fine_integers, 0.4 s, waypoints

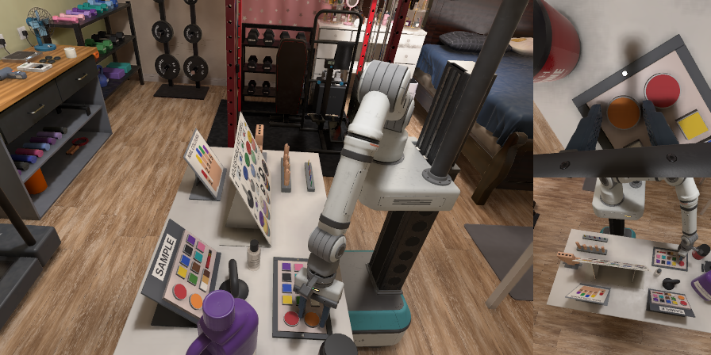R 371 525 830, 6 23 -97, 86 -51 -7, 47. Camera 553 981 1607, -7 -80 -59, -100 5 5
37071,52499,83007,-25729,-14532,-2443,4680

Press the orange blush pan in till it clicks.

34699,54326,83265,-25736,-14543,-2466,4680
